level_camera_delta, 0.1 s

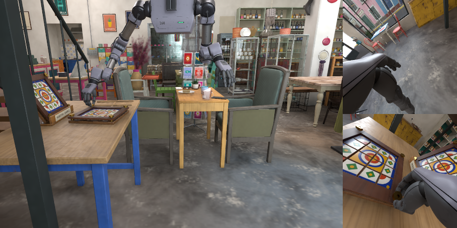R -540 326 1434, 1 100 1, -37 1 -93, 19, tips 14 28 124, 22 64 126, 5 61 125, -12 42 56, -28 40 51. L 292 179 1291, 0 100 0, -36 0 93, 96, tips 15 12 123, 26 -105 124, 5 -106 125, -16 -106 122, -40 -102 103. Base. Camera 1162, 0 27 96, 100 1 0

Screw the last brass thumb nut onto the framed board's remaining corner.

R502500499500539501485t504514497i499491497m500494498r500501500l500501499 L500500500i500500500m500500500
